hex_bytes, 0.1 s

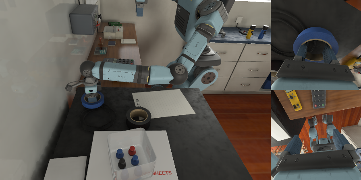R 38 259 1186, 0 100 0, -5 0 100, 94. L -189 563 653, 0 100 0, -23 0 97, 48. Camera 604, 3 61 80, 100 -5 0

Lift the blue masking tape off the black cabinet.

800800800800800800000802802835800800800753
